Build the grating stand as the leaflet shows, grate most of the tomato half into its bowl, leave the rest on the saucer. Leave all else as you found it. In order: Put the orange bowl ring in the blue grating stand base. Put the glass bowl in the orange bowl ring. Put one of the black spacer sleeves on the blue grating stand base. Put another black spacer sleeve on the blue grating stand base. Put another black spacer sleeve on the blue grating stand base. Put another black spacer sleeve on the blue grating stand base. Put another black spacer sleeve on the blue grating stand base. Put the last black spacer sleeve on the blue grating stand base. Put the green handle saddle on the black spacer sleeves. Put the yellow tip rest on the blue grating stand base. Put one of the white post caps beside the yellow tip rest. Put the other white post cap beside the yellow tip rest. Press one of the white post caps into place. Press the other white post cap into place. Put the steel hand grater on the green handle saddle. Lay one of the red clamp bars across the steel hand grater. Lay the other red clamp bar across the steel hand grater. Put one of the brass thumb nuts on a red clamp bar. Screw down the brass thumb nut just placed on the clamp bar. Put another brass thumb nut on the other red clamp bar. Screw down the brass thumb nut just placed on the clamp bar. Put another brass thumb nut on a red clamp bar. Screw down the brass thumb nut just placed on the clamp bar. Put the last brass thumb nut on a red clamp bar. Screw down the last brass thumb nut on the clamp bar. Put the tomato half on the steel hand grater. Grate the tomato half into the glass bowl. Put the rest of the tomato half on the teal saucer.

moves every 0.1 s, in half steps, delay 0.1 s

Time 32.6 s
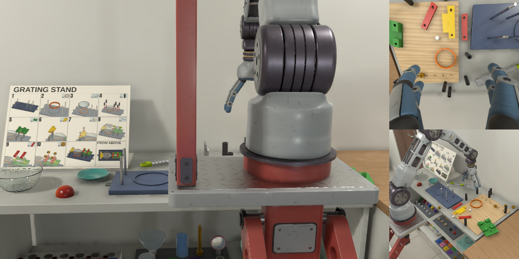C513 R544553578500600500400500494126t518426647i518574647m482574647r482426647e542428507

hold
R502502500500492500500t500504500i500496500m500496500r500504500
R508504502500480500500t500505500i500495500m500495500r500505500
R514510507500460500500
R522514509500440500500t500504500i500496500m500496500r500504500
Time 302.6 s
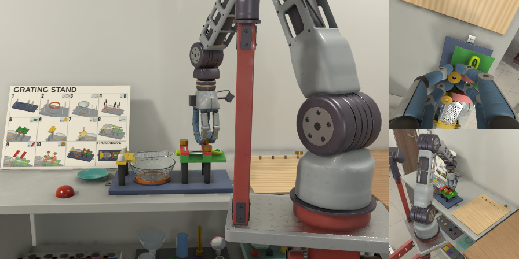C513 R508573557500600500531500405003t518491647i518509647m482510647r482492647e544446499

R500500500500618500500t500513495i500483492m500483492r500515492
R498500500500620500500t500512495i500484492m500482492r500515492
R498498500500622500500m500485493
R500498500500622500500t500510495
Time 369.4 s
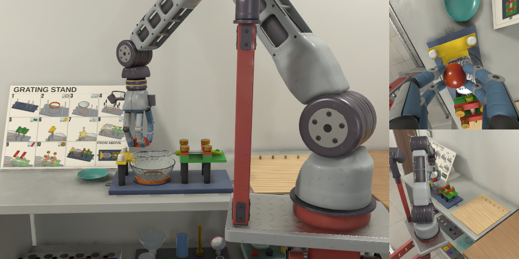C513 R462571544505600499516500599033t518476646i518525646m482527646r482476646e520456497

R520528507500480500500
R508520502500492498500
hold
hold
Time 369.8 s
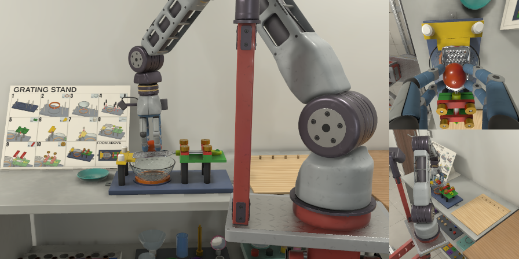C513 R468576546506600500495500600033t518476646i518525646m482527646r482476646e522455498

hold
R500506504
R500512506
R500516506
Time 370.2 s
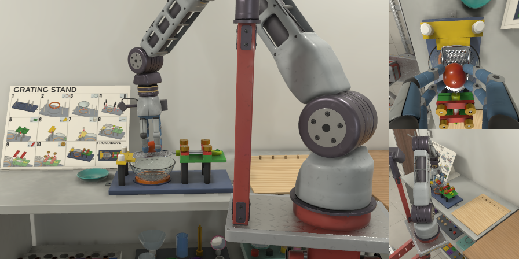C513 R468577546506600500495500600033t518476646i518525646m482527646r482476646e521456498

R500512502
R500508502
hold
hold
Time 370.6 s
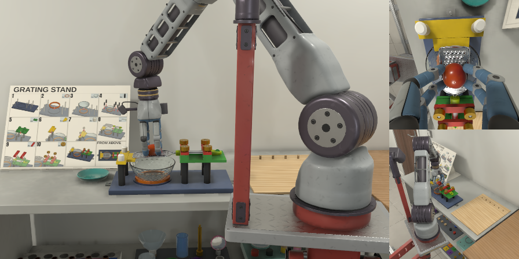C513 R468579547506600500495500600033t518476646i518525646m482527646r482476646e520457500

hold
R500500500500498502500t500502499i500497499m500496499r500503499
Rt500501500i500499500m500499500r500501500
Rt500499500i500501500m500501500r500499500
Rt500499500i500501500
R500488500t500499500i500501500m500501500r500499500
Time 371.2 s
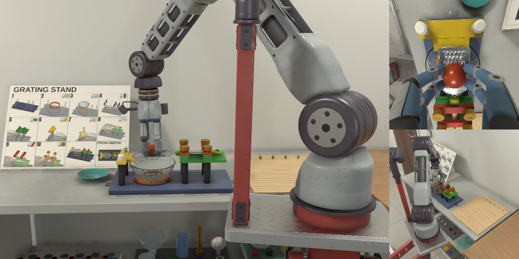C513 R468579547505600500494500600034t518475646i518526646m482528647r482474646e521457500

R500476500t500498500i500502500m500502500r500499500
R500468500t500496500i500505500m500505500r500496500
R500472500t500495500m500504500
R500482500m500501500r500496500
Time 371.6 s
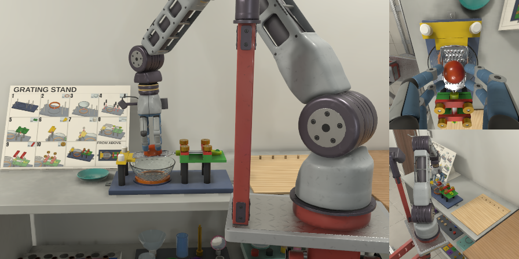C513 R468574547505600500494500600041t518472646i518529647m482531647r482472646e522455499

hold
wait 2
Rt500503500i500497500m500497500r500503500
Rt500507500i500493500m500493500r500507500
Rt500510500i500490500m500490500r500510500
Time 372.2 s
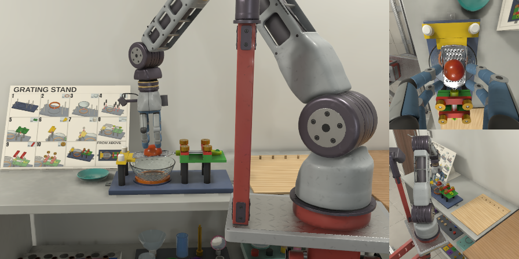C513 R468573547505600500494500600043t518471646i518530647m482530647r482470646e523455498

Rt500511500i500488500m500489500r500512500
Rt500511500i500488500m500488500r500512500
Rt500511500i500488500m500488500r500512500
Rt500506498i500491497m500491497r500509497
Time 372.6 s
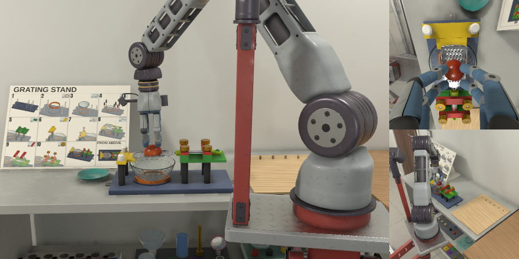C513 R468573547505600500494500600017t518484646i518517647m482518647r482483647e523455498

Rt500500501i500499500m500499500r500501500
Rt500501500i500499500m500499500r500501500
Rt500505499i500493498m500493498r500507498
Rt500516493i500478490m500478490r500522490
Rt500501501i500499501m500499501r500500501
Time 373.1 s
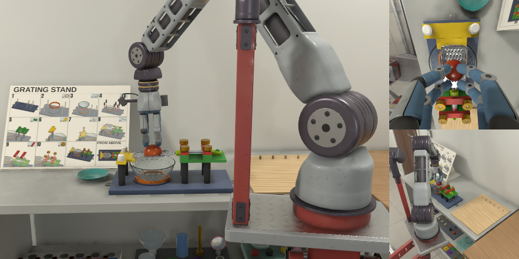C513 R468573547505600500494500600006t518489646i518511646m482511646r482489646e523455498

Rt500504499i500494498m500494498r500506498
Rt500496502i500505503m500504503r500495503
hold
Rt500497501
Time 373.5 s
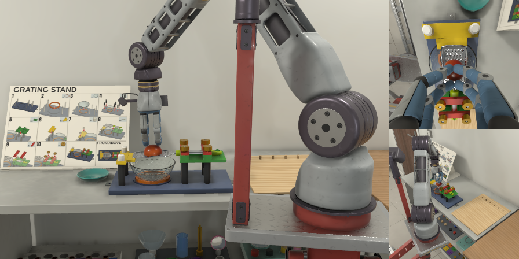C513 R468573547505600500494500600000t518491646i518507645m482508646r482493646e523455498

Rm500502500
R500500500500502500500r500499500
R498504500500504500500i500501500
R498510500500506500500
R498510500
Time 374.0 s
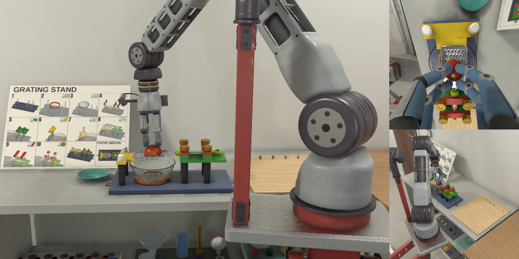C513 R468573547505600500496500600004t518490647i518510647m482510646r482490647e523455498

hold
hold
hold
R476504499m500501501
R458506498
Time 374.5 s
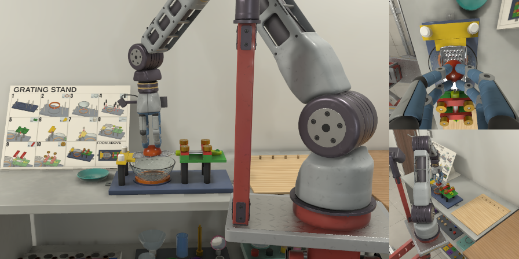C513 R468574547505600500497500600005t518490647i518510646m482510646r482489647e522455498

R462506498
R488504499
R520502501500500500500i500501500
R544502502
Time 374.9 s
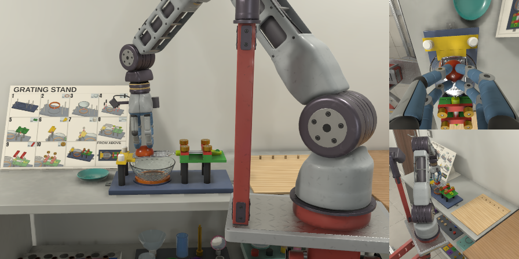C513 R462574547506600500497500600005t518489647i518510646m482510646r482489647e519457499

R560500503m500501501
R560500501
R540502500
R514504501
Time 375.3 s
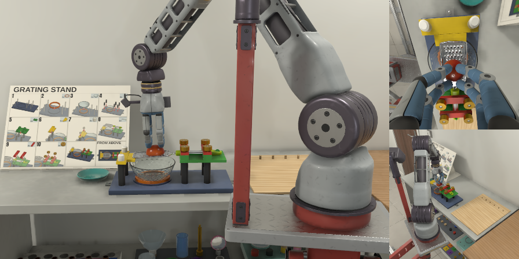C513 R473574547505600500497500600006t519489647i518511646m482511647r482489647e526453498

R480506499
R456506498i500500501
R440508499
R442508499t500501500
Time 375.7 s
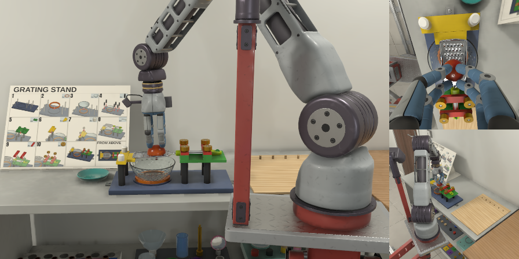C513 R469574547506600500497500600006t518489647i518511646m482511647r482489647e523454498

R462508498
R488506499m500500499
R522504501
R546502502
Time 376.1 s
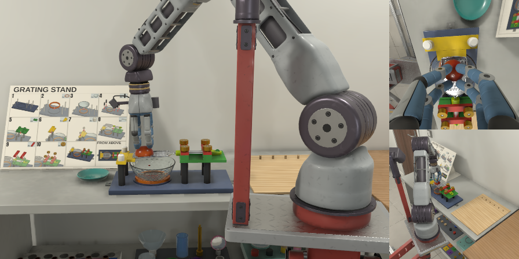C513 R462574547506600500497500600006t519489647i518511647m482511647r482489647e519458499

R562502501
R558502501i500499499
R540504500
R514504501
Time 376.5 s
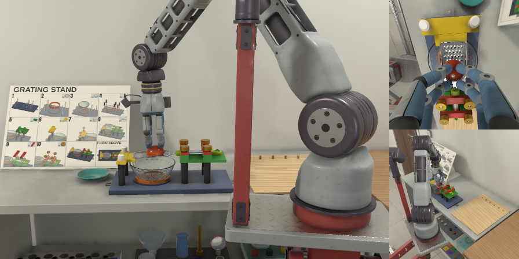C513 R471574547505600500497500600006t519489647i518511647m482511646r482489647e524454498

R480506499
R456508500
R442508499i500499500m500500501
R442508499
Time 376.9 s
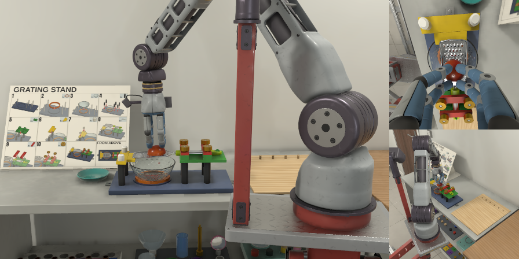C513 R468574547506600500497500600005t519490647i518511646m482511646r482489647e521456499

R460508498
R488506499i500499500
R522506501m500500501
R546504500i500499500r500501500
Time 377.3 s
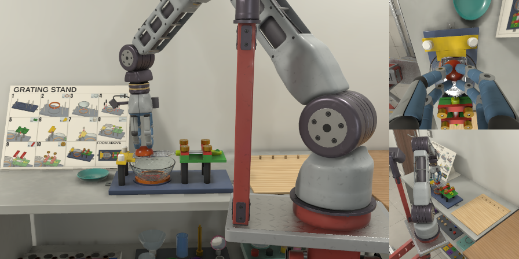C513 R462574547506600500497500600005t519490647i518511647m482511646r482489647e519458499

R560504501
R560504501
R540506502t499501499
R516506501
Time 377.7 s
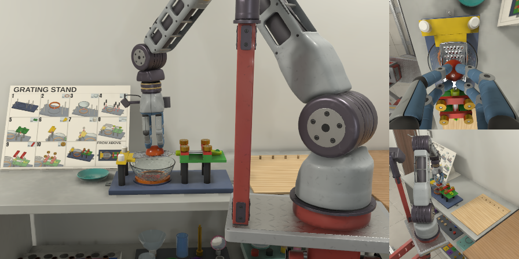C513 R471574547505600500497500600005t519489647i518510646m482510647r482490647e524454498

R482508499r500499500
R456510498m500501500
R440512497
R442508499
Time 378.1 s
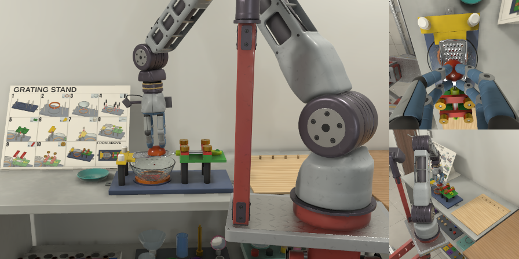C513 R469574547506600500497500600004t518490646i518510646m482510647r482489647e523455498

R462508498t500500501i500501500
R488506499
R522504501
R546504502t501499501
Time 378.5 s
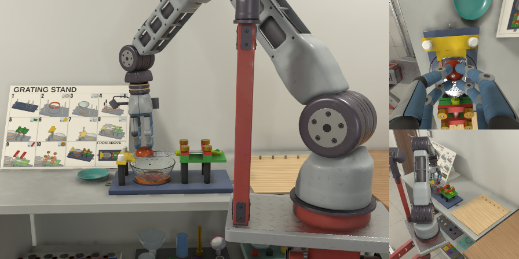C513 R462575547506600500498500600004t518490646i518510646m482511647r482489646e518458499

R562504501
R560504501t500498501m500499500
R540504500
R516506501
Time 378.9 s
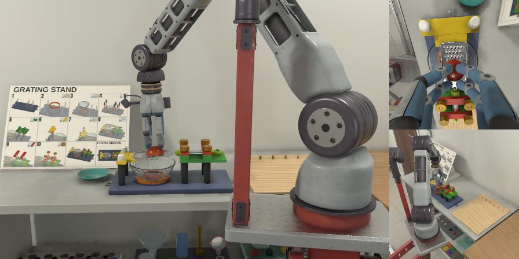C513 R471574547505600500497500600004t519491646i518511646m482511647r482489647e524454498

R482508499t499497501
R460510498i500499500
R464510498
R484508499r500501500
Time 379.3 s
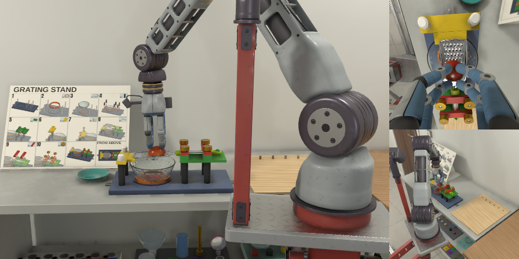C513 R468574547506600500497500600006t518489647i518511646m482511647r482489646e522455498

hold
hold
hold
hold
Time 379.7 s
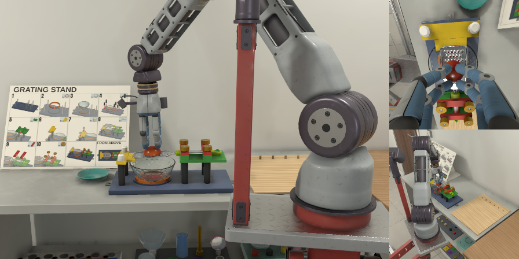C513 R468574547506600500498500600005t518489647i518510646m482511647r482489646e522455498

hold
hold
hold
Rt500500501
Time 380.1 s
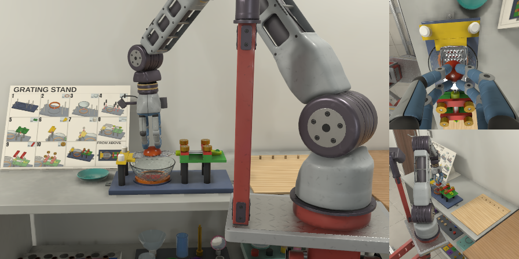C513 R468574547506600500497500600005t518489647i518510646m482511647r482489646e522455498

R486506499
R464506500r500501501
R458506500
Rt500501499
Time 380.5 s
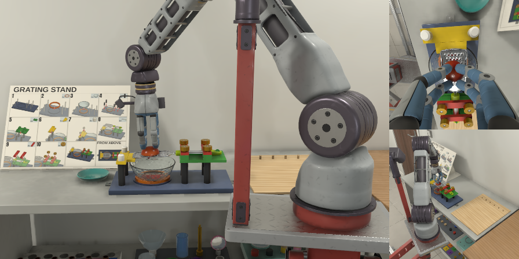C513 R463575547506600500497500600005t518489648i518510646m482511647r482490647e519458499

R506504500
R534502502
R552500500i500501500r500499500
R562500501
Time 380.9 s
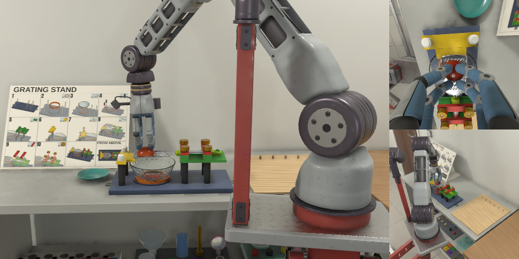C513 R464575547506600500497500600004t518490647i518510646m482510647r482490647e520457499

R550500500
R528500501r500499500
R496502502
R466504500t500499500
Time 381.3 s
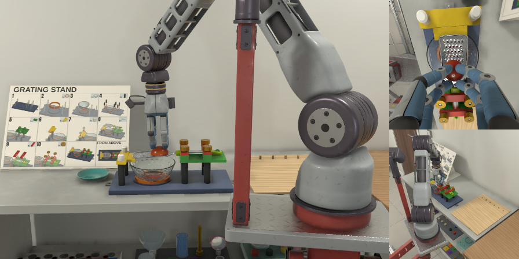C513 R473574547505600500497500600004t518490646i518510646m482510647r482490647e525453498

R446506499
R440506497m500501500
R452506498
R472504499
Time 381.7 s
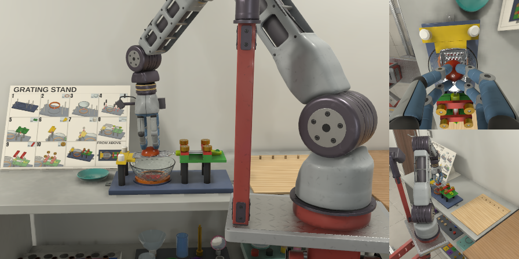C513 R465575547506600500497500600005t518489646i518511646m482510646r482489647e520457499

R504504502
R534502502i500500501
R556500501
R562500501
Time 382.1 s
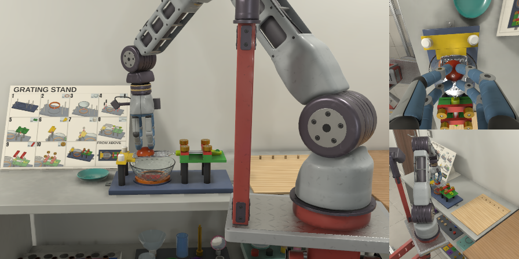C513 R464575547506600500497500600006t519489646i518511646m482511646r482489647e520457499

R550502500r500501500
R528504501
R498504500
R468506501
